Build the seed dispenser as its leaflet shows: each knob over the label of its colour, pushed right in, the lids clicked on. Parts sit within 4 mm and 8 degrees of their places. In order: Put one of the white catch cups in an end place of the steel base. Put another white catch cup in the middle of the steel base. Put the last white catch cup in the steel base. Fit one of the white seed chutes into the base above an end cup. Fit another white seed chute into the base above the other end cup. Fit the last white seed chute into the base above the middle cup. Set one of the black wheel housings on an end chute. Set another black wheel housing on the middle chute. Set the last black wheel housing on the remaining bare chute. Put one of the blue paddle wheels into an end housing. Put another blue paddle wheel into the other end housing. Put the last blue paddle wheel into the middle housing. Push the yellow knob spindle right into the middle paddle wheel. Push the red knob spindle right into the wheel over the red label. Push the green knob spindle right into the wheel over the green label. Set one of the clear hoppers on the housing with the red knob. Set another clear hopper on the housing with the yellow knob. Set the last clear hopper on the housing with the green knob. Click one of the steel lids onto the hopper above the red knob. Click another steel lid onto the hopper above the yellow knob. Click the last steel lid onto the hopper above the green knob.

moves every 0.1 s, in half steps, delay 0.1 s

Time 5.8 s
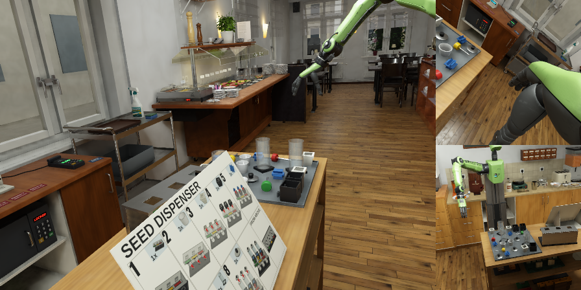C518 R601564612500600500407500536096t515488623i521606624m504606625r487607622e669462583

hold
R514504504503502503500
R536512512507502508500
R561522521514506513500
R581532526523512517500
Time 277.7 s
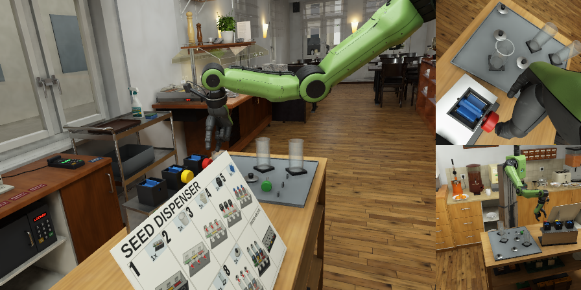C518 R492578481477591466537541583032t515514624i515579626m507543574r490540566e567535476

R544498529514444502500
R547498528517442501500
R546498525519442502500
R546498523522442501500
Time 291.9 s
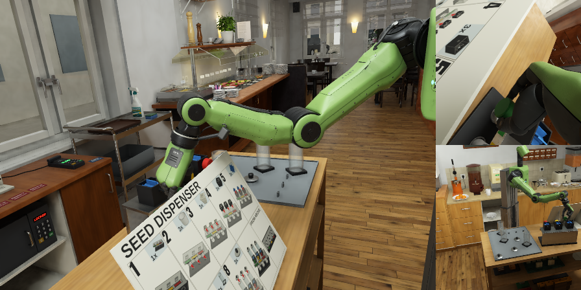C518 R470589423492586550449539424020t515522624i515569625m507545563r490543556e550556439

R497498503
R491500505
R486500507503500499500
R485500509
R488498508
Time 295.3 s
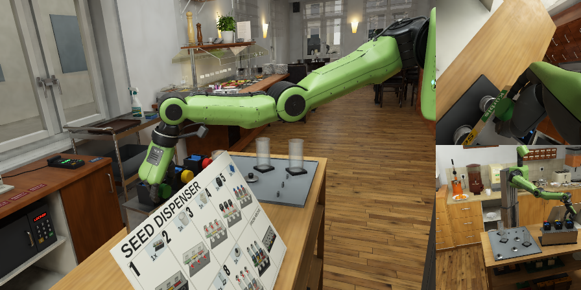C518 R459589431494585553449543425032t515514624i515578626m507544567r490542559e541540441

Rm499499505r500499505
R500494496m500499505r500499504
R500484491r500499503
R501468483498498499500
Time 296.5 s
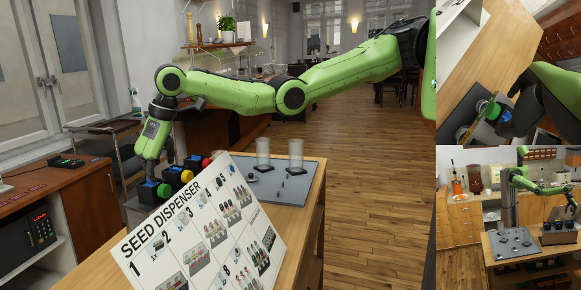C518 R461572427499587549443540428032t515514624i515579626m506543574r490540566e541536440

R541498560491548505500
R552502570491554509500
R560502576492556514500
R566502581493556516500
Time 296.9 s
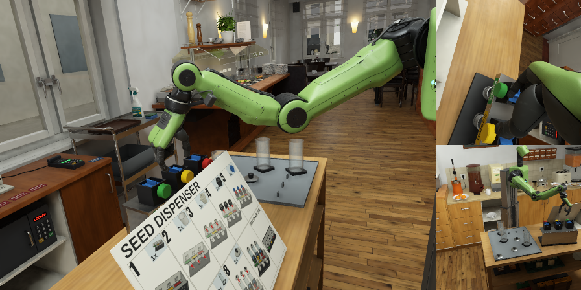C518 R470572438511590542421533449032t515514624i515579626m506543574r490540566e545550448

R570500583493554521500
R575498581495550524500
R580498581496548527500
R581498579498544528500
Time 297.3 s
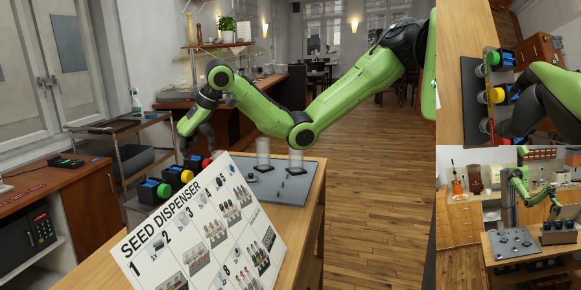C518 R487572456510594532402515486032t515514624i515579626m506543574r490540566e559569467

R582496575499540530500
R582494571500536529500
R578494564501532527500
R568494553503524523500
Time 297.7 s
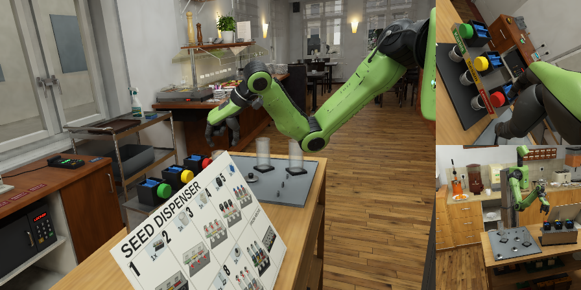C518 R501571469500596530401496511032t515514624i515579626m506543574r490540566e570575483

R554494540503518517500
R536496527502512510500
R515498511
hold
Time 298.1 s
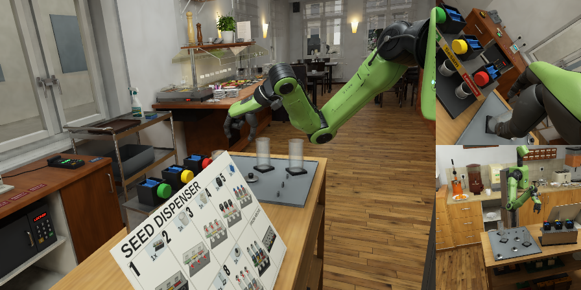C518 R513570478491594532405482525032t515514624i515579626m506543574r490540566e581574499

R498500499500500500500
hold
hold
Ri500501500m500500501
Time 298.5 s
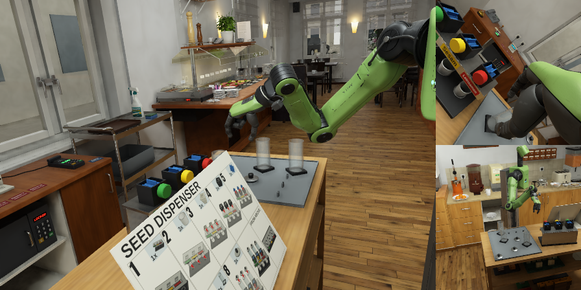C518 R513570478491594532405482526032t515514624i515579626m506543574r490540566e581574499

Rt500494501i502508501m499501511
Rt500485501i505517501m498515535
Rt500478499i506519499m499537546
Rt501480498i506517498m501557537
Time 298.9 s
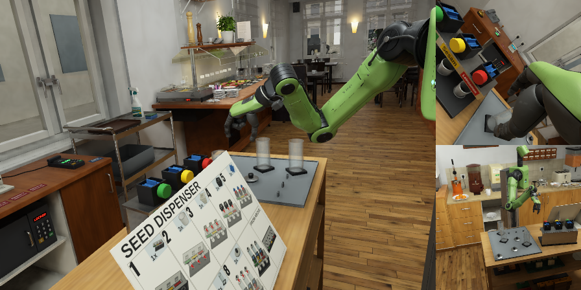C518 R513570478491594532405482526052t515504625i518592627m505549600r490540566e581574499

Ri504511498m502542517
Rm501527502
Rm500512499
Rm500507499
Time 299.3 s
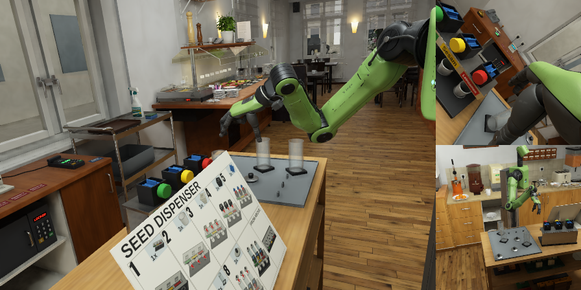C518 R513570478491594532405482526096t515488623i523606624m506599627r490540566e581574499

hold
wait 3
B500500499
B499500491
B496500477
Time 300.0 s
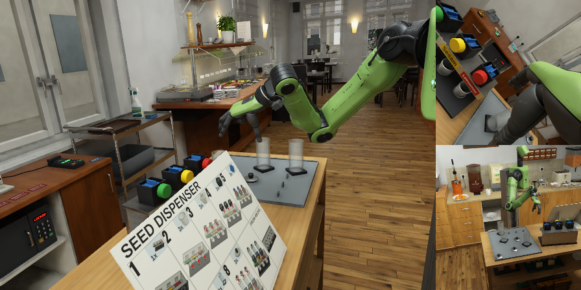C518 R513570478491594532405482526096t516488623i523606624m506606626r490540566e581574499

B493500461
R505498504 B491500447
B490501436
R502500501500500500500 B488501428
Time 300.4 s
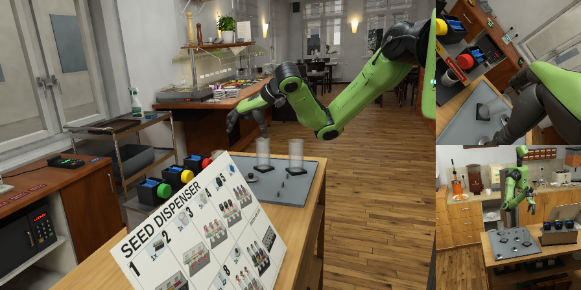C518 R524570495495594533409482537096t516488623i523606624m506606626r490540566e596574509

B487501425
B487501424
R503498499 B488501426
B489501431
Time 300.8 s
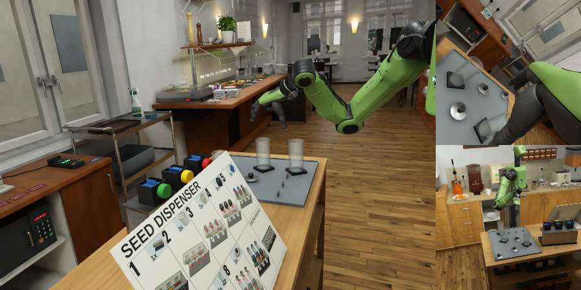C518 R547570522502594533419482555096t516488623i523606624m506606626r490540566e621574520

B490501441
B492501453
B494500468
R496500498 B497500483
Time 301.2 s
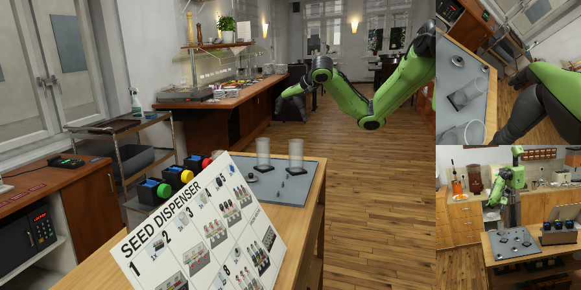C518 R567570537507594533428482567096t516488623i523606624m506606626r490540566e636574524

hold
hold
hold
hold
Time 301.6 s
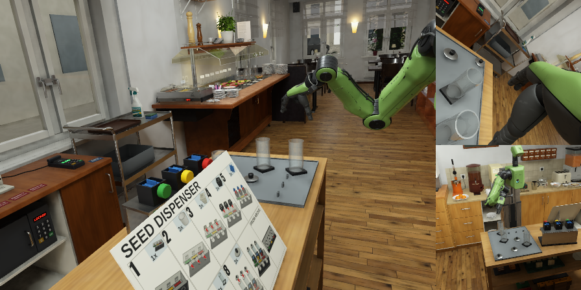C518 R571570540508594532430482569096t516488623i523606624m506606626r490540566e640574524

hold
hold
hold
hold
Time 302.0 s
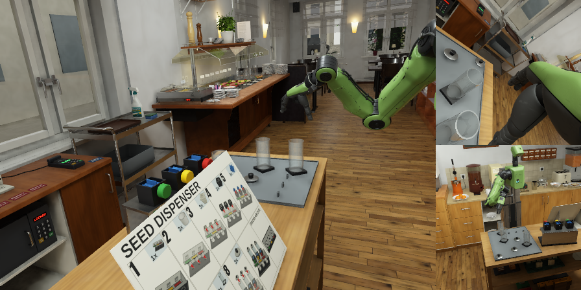C518 R571570540508594532430482569096t516488623i523606624m506606626r490540566e640574524

hold
hold
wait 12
R497518501496500498500t499507501i500495501m500498499
R495540502494502495500t499510501i500486501m500489499
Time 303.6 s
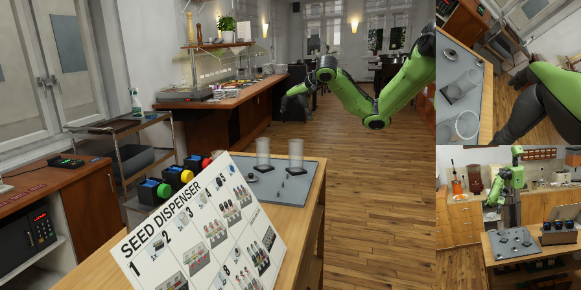C518 R571570540508594532430482569096t516488623i523606624m506606626r490540566e640574524

R495564502491502491500i501490501m500488500
R495576502487504490500t500507501m500494501
R498582499487504490500t500503501
R499578497488504492500t500507501i500497500m500498500
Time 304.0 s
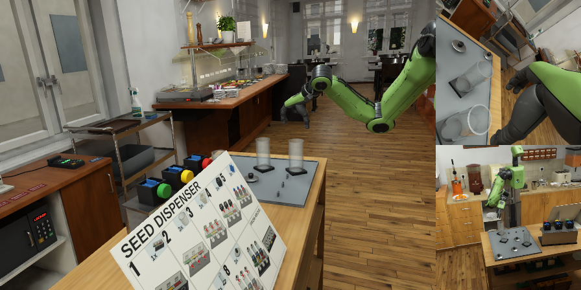C518 R570582540514596526430491571082t515498624i524594626m506595625r490540566e642577521

R501568498490502493500t500502500i500498500
R501556498493502497500i500499500m500499500
R503540499496500498500t500506500i500497500m500497500r500500498
R501526498t501500500i500499500m500499500r501500500
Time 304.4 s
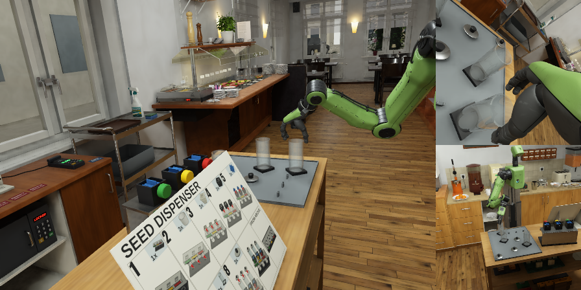C518 R570596539519596519432499573076t515502625i524592626m506594625r490540566e645581517

R500512500t500504500i500497500m500496500r500500499
R500504500500500500500t500496500i500501500m501500500r500500502
Rm500501500r500500501
Ri500502500m500501500
Rt500502500i500496500m500496500
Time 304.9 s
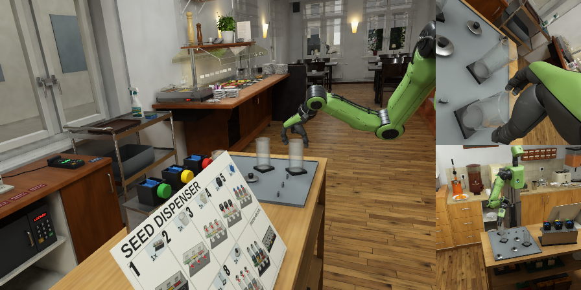C518 R570600539519597518431500573075t515502625i524591626m507592625r490540566e646582516

Rt500502500m500495500
Rm500495500
Rt500502500i500496500m500495500
Ri500496500m500495500
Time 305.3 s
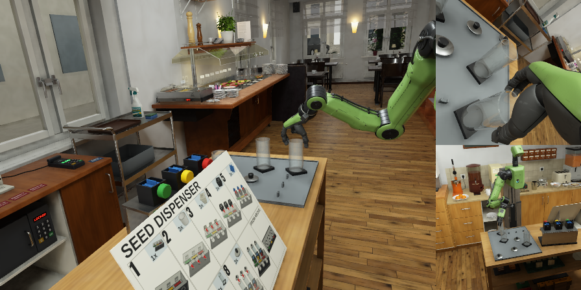C518 R570600539519597518431500573069t515503625i524587626m506587625r490540566e646582516

Ri500496500m500495500
Rt500502500i500495500m500495500
Ri500495500m500495500
Rt500502500i500495500m500495500
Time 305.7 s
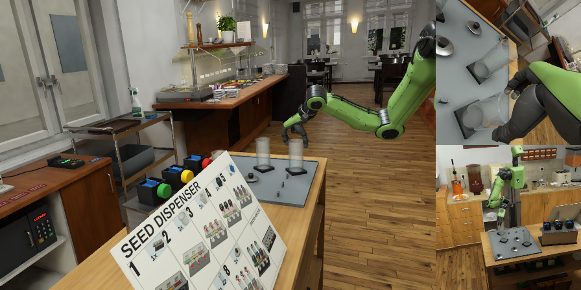C518 R570600539519597518431500573061t515506625i524582626m506581626r490540566e646582516

Ri500495500m500495500
Rt500502500i500495500m500494500
Rt500503500i500494500m500495500
Ri500498499m500498499
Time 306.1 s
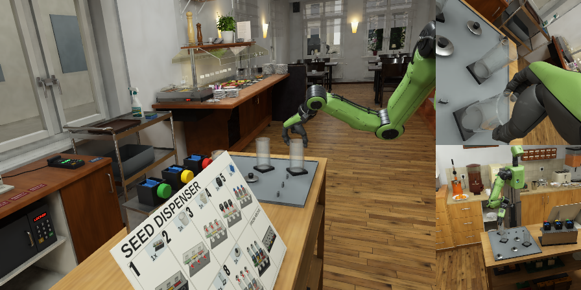C518 R570600539519597518431500573054t515506625i524577626m506575626r490540566e646582516

Rt501515499i499494499m500494498r500500498
Rt502527497i498489498m500489496r500500497
Rt502530496i498487498m499488496r500500497
R499496497t502530495i498483497m499485496r500500497
R499486497t501530495m499484496r500500497
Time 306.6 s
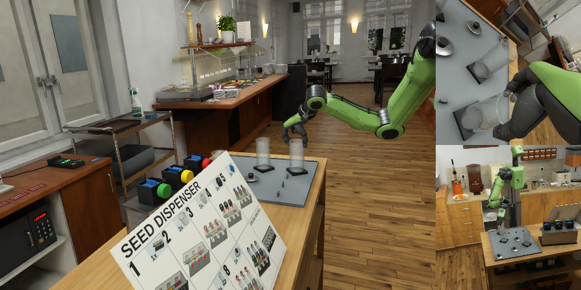C518 R570600539519597518431500573051t515509625i524576625m506574625r490540563e646582516

R499470497503500499500r500500497
R500446500504502500500m500485495r500500497
R498426499504502500500
R495420498507498503500r500501497
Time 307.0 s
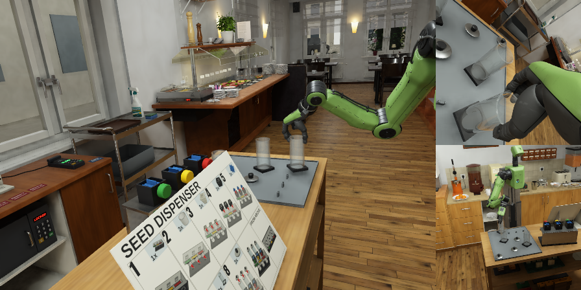C518 R570592539519596520432499573051t515508625i523575626m506573626r490541559e642579518

R487424494506494505500
R475434488504490506500
R458442481500486509500r500501499
R437444473497480507500
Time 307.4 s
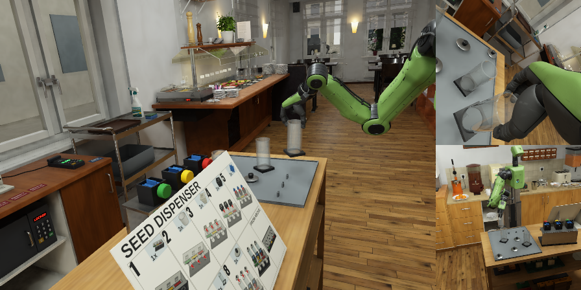C518 R567578538515596524429494571051t515508625i523575626m506573625r490541557e635577519

R419440470495476506500
R407440473494476504500
R401444481493476501500
R394450500495478498500
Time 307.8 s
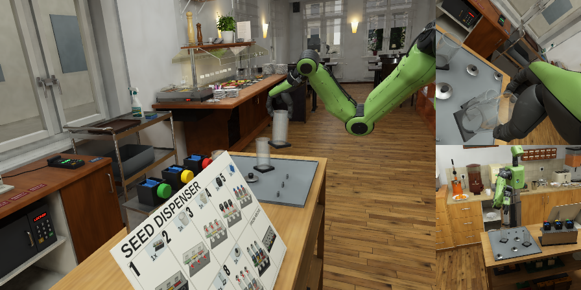C518 R551567533507597522420493559051t515508625i523575626m506573625r490542556e617574513

R388454519494482495500
R387458532494486495500
R389462535495486496500
R401466534497486497500
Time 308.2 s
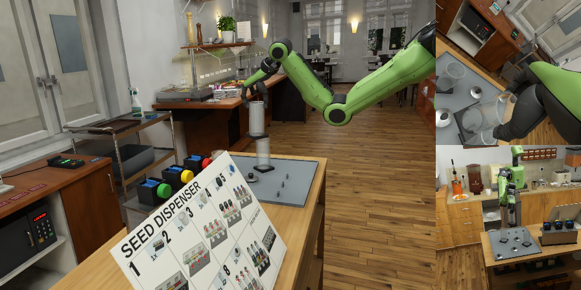C518 R529557535508598518412499548051t515508625i523575626m506573625r490542556e597561508

R417470528496488498500
R437476522498490499500
R456482515500492500500
R476492509
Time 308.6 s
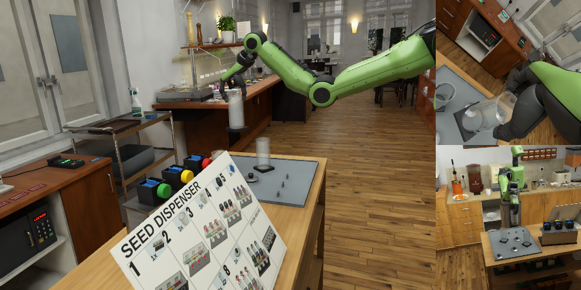C518 R510550542510598516408503539051t515508625i523575626m506573625r490542556e584542507

R492498503
hold
hold
hold
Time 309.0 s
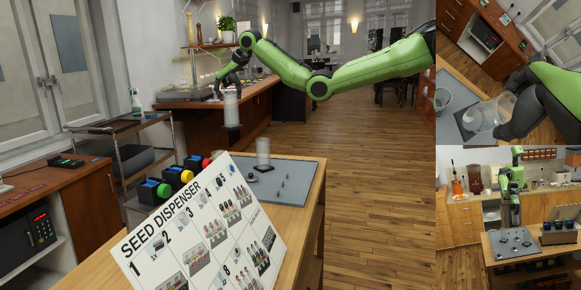C518 R508549543509598517407502538051t515508625i523575626m506573625r490542556e584541507

hold
B500500504
Rt500531495r500501500 B500500517
B500500536
R498498495 B500500553
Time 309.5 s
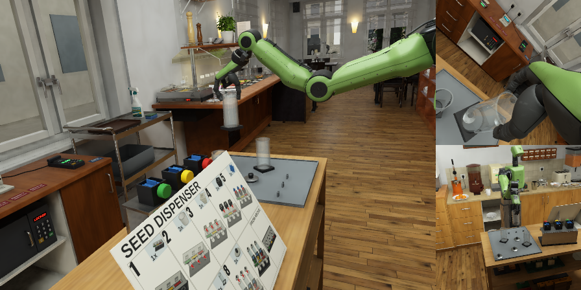C518 R505550539508598517406502535051t514508625i523575626m506573625r490543556e580541503

R494498493 B500500563
B500500566
R501500498 B500500560
R504498502500500500500 B500500548
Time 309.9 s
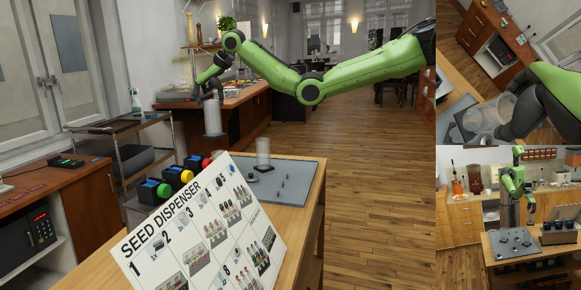C518 R488550511506598518402502520051t513508625i523575626m506573625r490543556e569541491

B500500531
R503498503t503531495 B500500513
R502500505
hold
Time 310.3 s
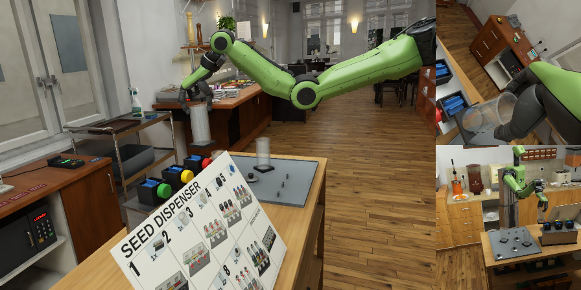C518 R480549493504598518401502510051t513508625i523575626m506573625r490543556e563541481

hold
hold
hold
hold
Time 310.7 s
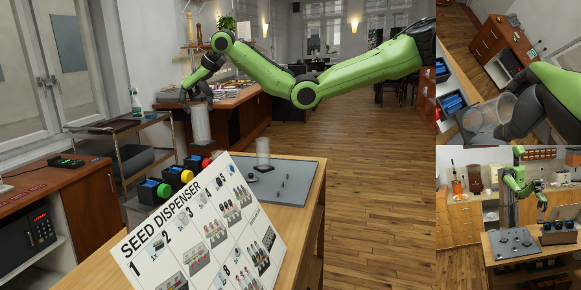C518 R481550495504598518401502510051t514508625i523575626m506573625r490543556e563541481

hold
R499498497
R493498486498498499500
R487498472498494499500
